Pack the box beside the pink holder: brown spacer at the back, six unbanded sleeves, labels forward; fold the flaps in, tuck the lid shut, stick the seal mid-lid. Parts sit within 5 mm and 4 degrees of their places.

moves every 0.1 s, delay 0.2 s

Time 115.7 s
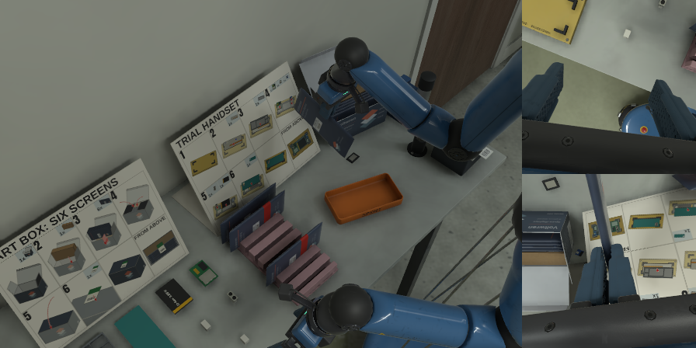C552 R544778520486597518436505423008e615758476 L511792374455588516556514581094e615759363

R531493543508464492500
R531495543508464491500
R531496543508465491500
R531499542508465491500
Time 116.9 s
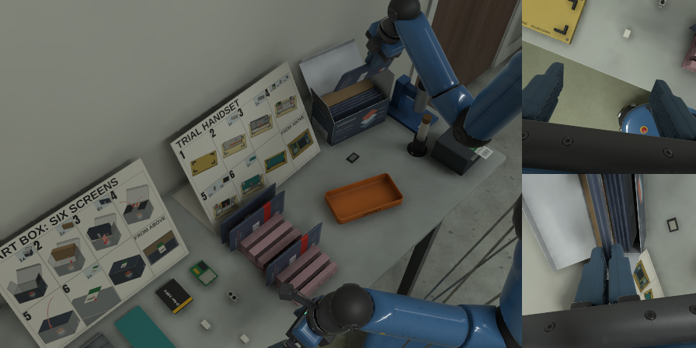C552 R574777560484595526549531418008e621758485 L511792374455588516556514581094e615759363

hold
R501500501
hold
hold
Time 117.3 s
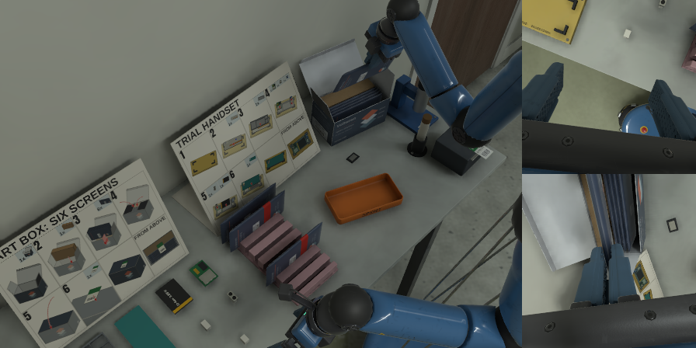C552 R574777560485595527549531418008e621758485 L511792374455588516556514581094e615759363

hold
R498511501495500496500
R497523503490500492500
R496528505488501491500
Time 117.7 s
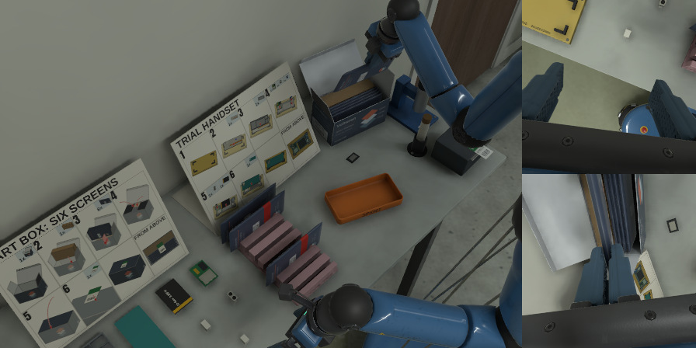C552 R573779560487596524549527417008e620757486 L511792374455588516556514581094e615759363

R496527504488501491500
R497525503490500492500
R498522502492500493500
R499518501495500496500
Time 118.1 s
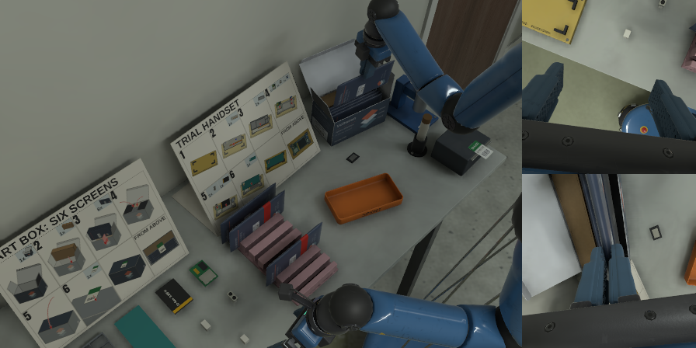C552 R572791562500600507551506414008e615754494 L511792374455588516556514581094e615759363

R500514500
R499509499
R498507498
R499509499
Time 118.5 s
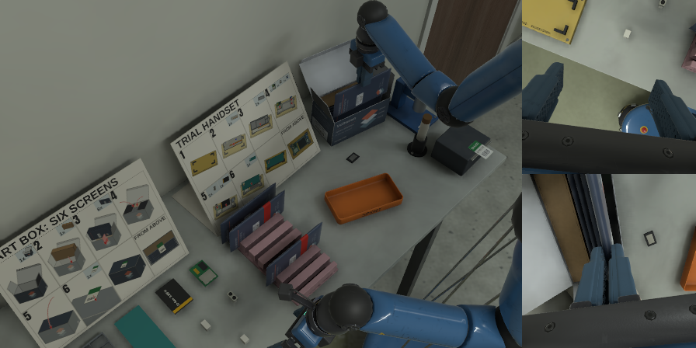C552 R571798562504600502551500414008e613753496 L511792374455588516556514581094e615759363

R500515500500500501500
R501523501499500502500
R502530501499500502500
R502532501499500502500
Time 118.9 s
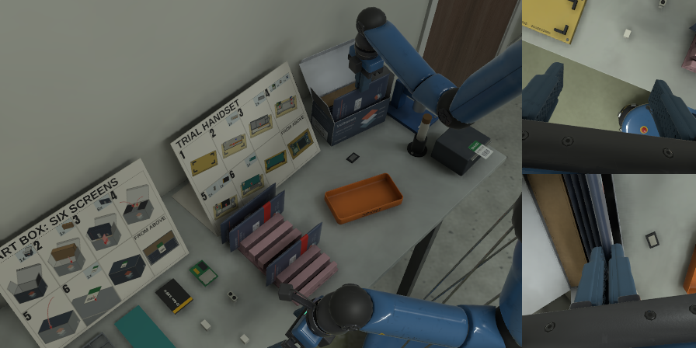C552 R571805562502600501551500414008e614753495 L511792374455588516556514581094e615759363

R502532501499500502500
R501525502
R499517502500500500506
R499508501
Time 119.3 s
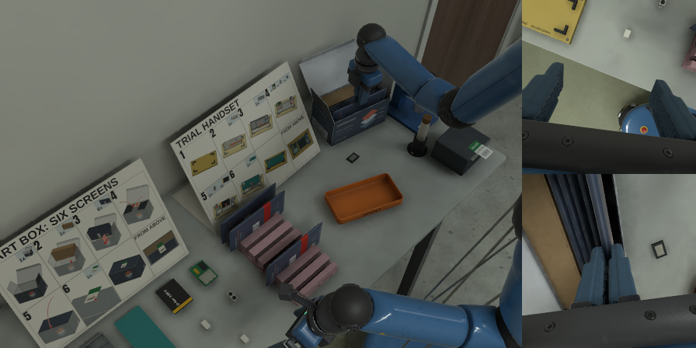C552 R572818563500600500551500414008e615753496 L511792374455588516556514581094e615759363

hold
R500499500
R500498500
R500493500
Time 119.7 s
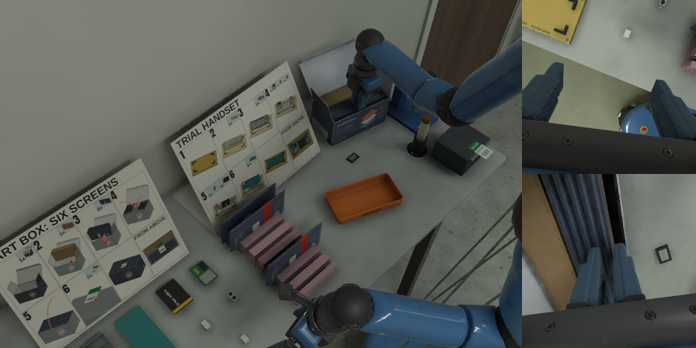C552 R571821563500600500551500414014e614753496 L511792374455588516556514581094e615759363

R500488500
R500491500
hold
hold
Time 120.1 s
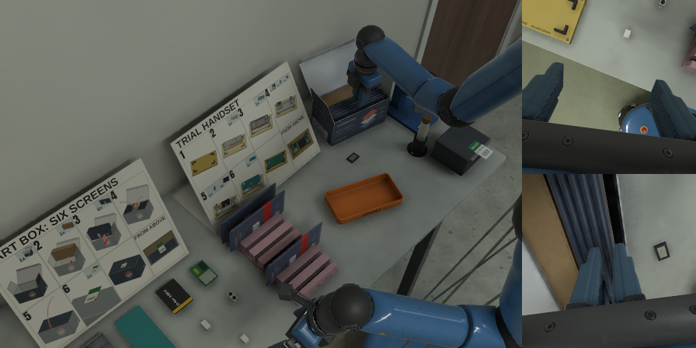C552 R571817563500600500551500414014e614753496 L511792374455588516556514581094e615759363

R490482488498510502500
R479465477496521504500
R474460471495526504500
R472463468494527504514
